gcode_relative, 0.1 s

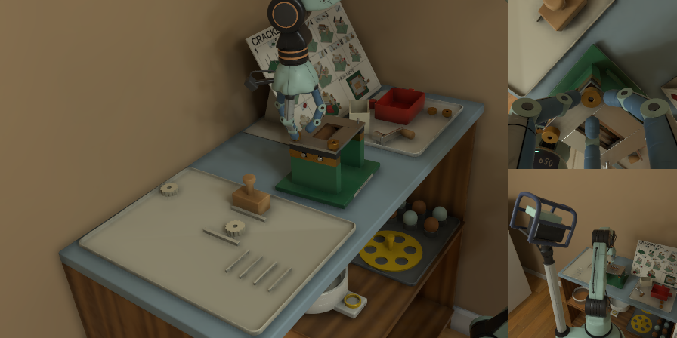R 524 -34 150, -1 1 -100, -11 -99 -1, 31, tips 0 -23 146, 20 12 147, -20 12 146. Base. Camera 303 1030 713, 25 -82 -52, -97 -24 -9

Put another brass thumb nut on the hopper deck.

G91 G1 X-10.0 Y-12.2 Z4.2 A0.3 B0.6 C3.6 S30.8
